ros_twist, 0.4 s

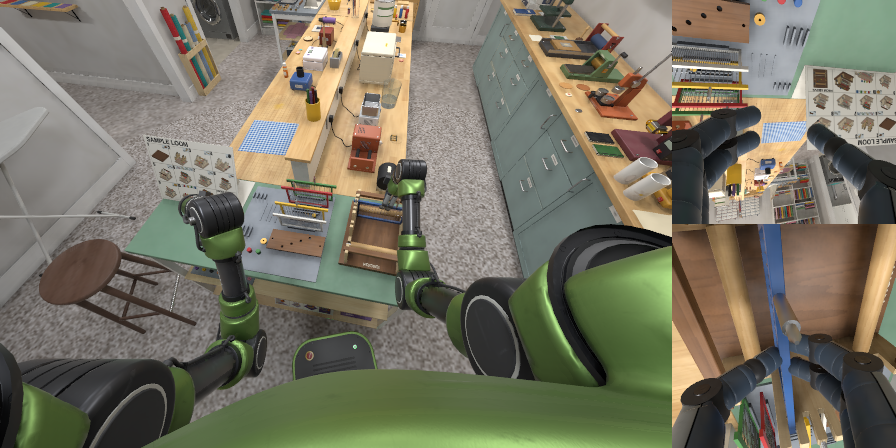R 594 -294 176, -7 22 -97, -92 36 15, 1, tips 0 -9 144, 12 9 146, -12 9 146. L 516 246 377, 57 4 -82, 21 96 19, 38, tips 0 28 146, 12 -27 147, -12 -27 147. Base. Camera 101 -12 899, 51 -9 -85, -17 -99 0

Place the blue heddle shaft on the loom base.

right_twist: {linear: {x: 0.000, y: 0.000, z: 0.000}, angular: {x: 0.00, y: 0.00, z: 0.00}}
right_gripper: {position: 0.009}
right_thumb: {thumb_x: 0.000, thumb_y: -0.075, thumb_z: 0.041}
right_index: {index_x: 0.000, index_y: 0.072, index_z: 0.036}
right_middle: {middle_x: 0.000, middle_y: 0.074, middle_z: 0.036}
left_twist: {linear: {x: 0.000, y: 0.000, z: 0.000}, angular: {x: 0.00, y: 0.00, z: 0.00}}
left_gripper: {position: 0.038}
left_thumb: {thumb_x: 0.000, thumb_y: 0.000, thumb_z: 0.000}
left_index: {index_x: 0.000, index_y: 0.000, index_z: 0.000}
left_middle: {middle_x: 0.000, middle_y: 0.000, middle_z: 0.000}
cmd_vel: {linear: {x: 0.000, y: 0.000}, angular: {z: 0.000}}
